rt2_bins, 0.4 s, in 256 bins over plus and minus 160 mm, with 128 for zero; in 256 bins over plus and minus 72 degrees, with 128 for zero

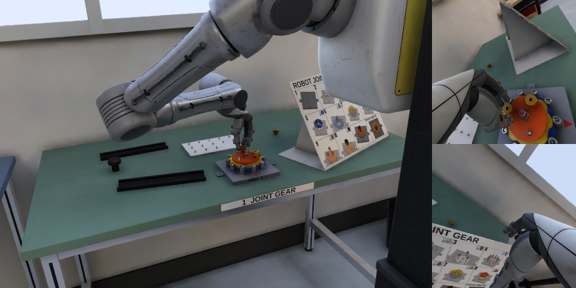R 559 -358 354, 0 0 -100, 100 0 0, 104, tips 9 -10 133, 25 112 135, 7 113 135, -11 113 131. L 531 119 80, -2 1 -100, -56 83 1, 24, tips 15 -31 134, 26 -71 135, 7 -71 135, -11 -44 71. Base. Camera -458 552 514, 88 -30 -37, -35 -94 -5

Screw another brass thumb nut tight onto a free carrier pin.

0 128 128 128 128 128 128 0 128 128 128 128 128 128 128 128 128 128 128 128 127 126 128 128 128 214 195 128 128 128 128 128 128 128 128 128 128 128 128 128 128 128
